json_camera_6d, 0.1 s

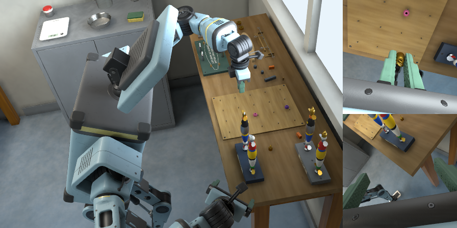R 195 248 1224, 37 -13 92, 85 45 -27, 110. L 283 -106 1596, 15 69 71, 14 69 -71, 14. Base. Camera 2126, -15 -70 -70
{"right": {"position": [0.195, 0.248, 1.224], "rotation": [0.383, -0.881, -0.278, 0.849, 0.454, -0.271], "gripper": 0.110}, "left": {"position": [0.283, -0.106, 1.596], "rotation": [0.979, -0.206, -0.003, 0.144, 0.693, -0.707], "gripper": 0.014}, "base": [0.000, 0.000, 0.000]}

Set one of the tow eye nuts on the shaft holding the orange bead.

{"right": {"position": [0.195, 0.247, 1.224], "rotation": [0.382, -0.881, -0.279, 0.849, 0.454, -0.272], "gripper": 0.110}, "left": {"position": [0.279, -0.091, 1.544], "rotation": [0.962, -0.267, 0.057, 0.227, 0.667, -0.710], "gripper": 0.010}, "base": [0.000, 0.000, 0.000]}
